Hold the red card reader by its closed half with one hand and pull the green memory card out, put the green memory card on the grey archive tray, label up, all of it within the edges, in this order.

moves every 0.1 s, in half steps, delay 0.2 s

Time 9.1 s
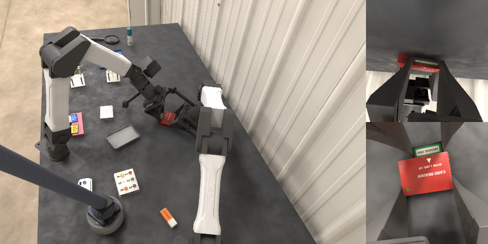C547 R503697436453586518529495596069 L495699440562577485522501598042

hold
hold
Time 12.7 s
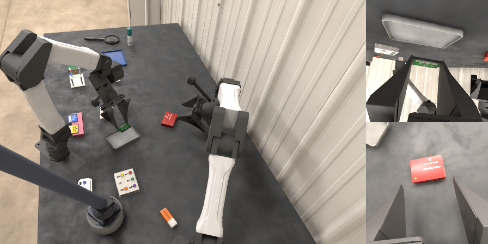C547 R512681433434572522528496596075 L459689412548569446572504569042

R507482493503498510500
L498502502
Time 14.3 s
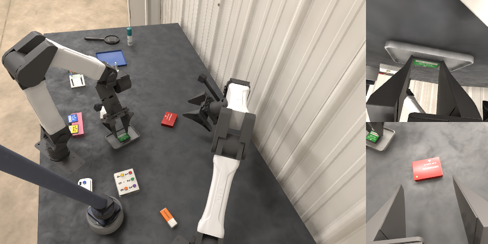C547 R516676432429566524528496596075 L458698410535579449576508564042

L498502502502500502510
L500500502
L502496502500498500500
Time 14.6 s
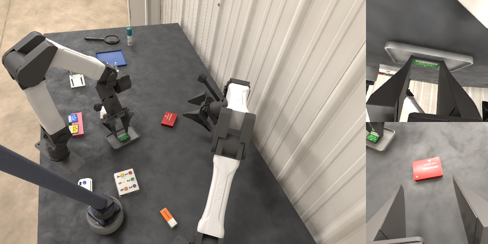C547 R516676432429566524528496596075 L458698410535579449576508565042

L508484503498494498500
L517470508497488494500
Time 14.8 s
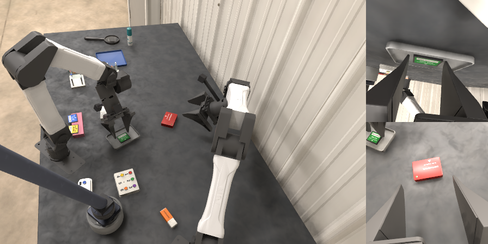C547 R516676432429566524528496596075 L458698410535579449576508564052

L540454518493478489500
L565446527488468484523
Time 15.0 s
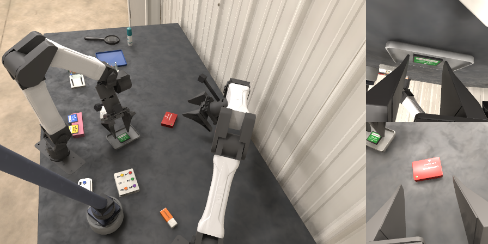C547 R516676432429566524528496596075 L458698411535579450576508565052

L597448543485456480500
L625456559485446478500
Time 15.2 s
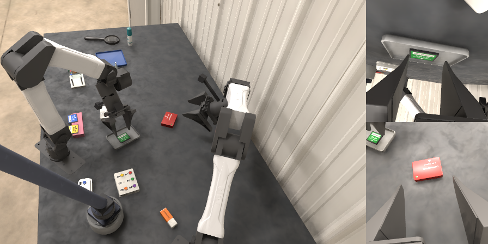C547 R516676432429566524528496596075 L460695412538579451574505567052

L647472576489438478500
L658486588494434481500
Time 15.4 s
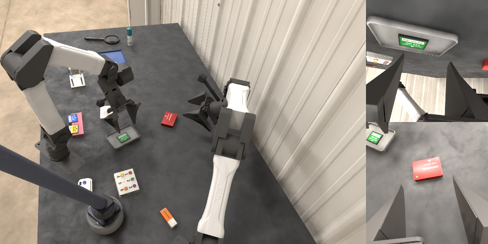C547 R516676432429566524528496596075 L465691415545576453569504572074

L658498588498436486500
L648506587503438490500
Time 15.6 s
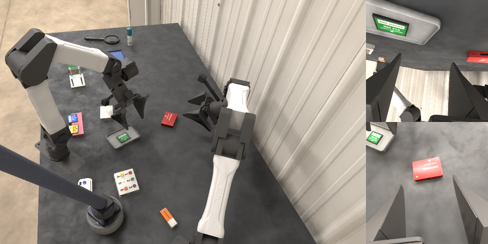C547 R516676432429566524528496596075 L474689419553573457560504580075

L627514578507444495500
L602518568508450499500
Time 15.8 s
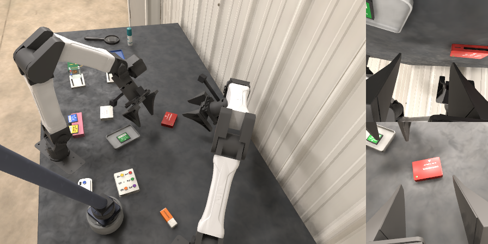C547 R516676432429566524528496596075 L484689424561571463549504587075

L573516554506460499500
L549512541506470499500
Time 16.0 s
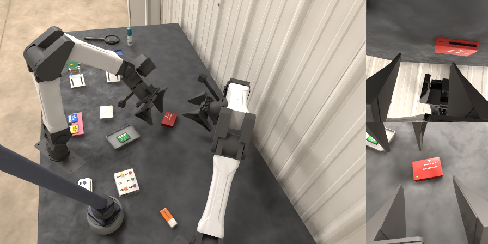C547 R516676432429566524528496596075 L494690429565570471538503592075

hold
hold
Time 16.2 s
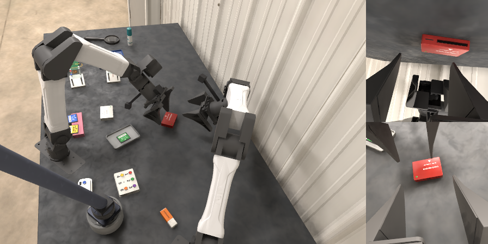C547 R516676432429566524528496596075 L500692432567571478529502596075

L510498514
hold
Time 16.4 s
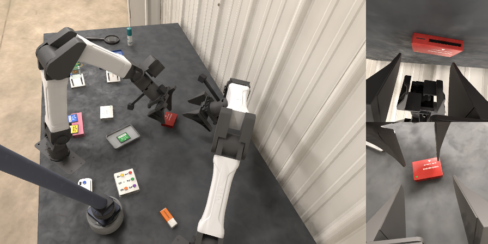C547 R516676432429566524528496596075 L502693434568571482524501597075

hold
L503504508498498500500
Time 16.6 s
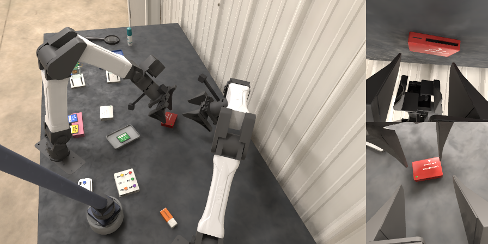C547 R516676432429566524528496596075 L503693435569571484522501598075

L502508512496498501500
L504512513498498500500
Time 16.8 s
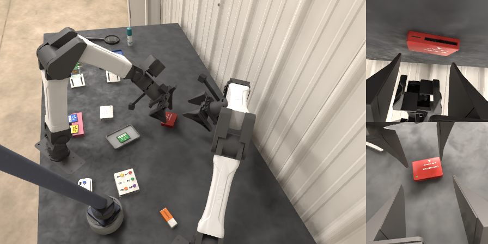C547 R516676432429566524528496596075 L503693435569570484522501598075

L505516507
L500522502498498500500
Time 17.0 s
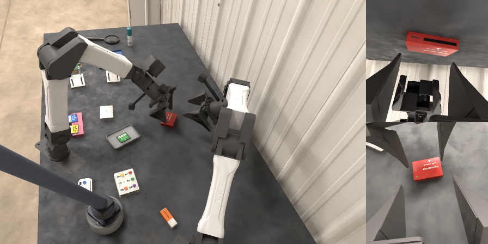C547 R516676432429566524528496596075 L503693436569571484521501598075

L496528499499498504500
L494530497500498512500
